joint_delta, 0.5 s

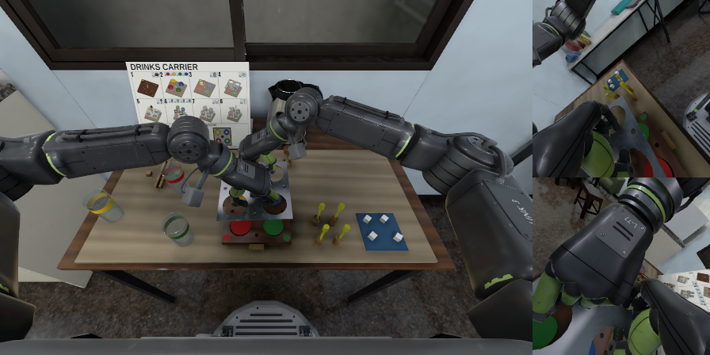R joints 77 25 -79 92 94 -62 -28, 457 31 147, 0 0 -100, 1 100 0, 18, tips 17 24 107, 17 69 108, 6 45 63, -10 43 57, -22 41 51. L joints 83 41 -90 119 93 -52 -16, 360 28 145, 0 0 -100, 0 100 0, 18, tips 17 -24 107, 17 -69 108, 6 -44 63, -10 -43 57, -22 -41 51. Torso joints 383. Base. Head 0 52. Camera 99 1 586, 62 0 -78, 0 -100 0

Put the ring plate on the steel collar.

R484500495495489511493485t501509497i501492497m500500501r500500501l500500500 L483498491495482511495485t500491497i501508497m500500500r500500501l500500501 B500500500
